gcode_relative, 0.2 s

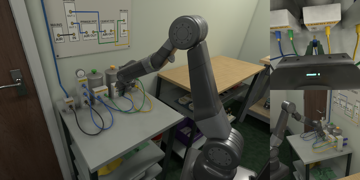R 628 -196 901, 40 -19 -90, -43 -90 0, 13. Camera 180 517 1398, 39 -78 -48, -89 -46 4

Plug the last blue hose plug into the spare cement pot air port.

G91 G1 X14.0 Y-8.1 Z1.0 A-0.3 B-0.3 C0.1 S0.0
